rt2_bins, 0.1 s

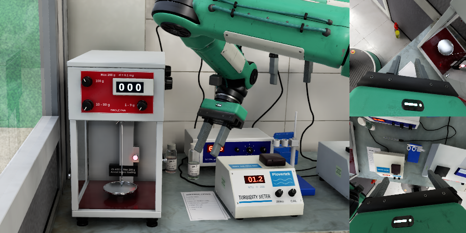R 616 38 335, 0 0 -100, 0 -100 0, 110. L 526 360 190, -18 52 -84, 95 31 -1, 41. Camera -404 935 498, 87 -45 -21, -46 -89 2

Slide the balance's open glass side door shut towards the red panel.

0 128 128 128 128 128 128 0 145 126 121 138 130 107 161
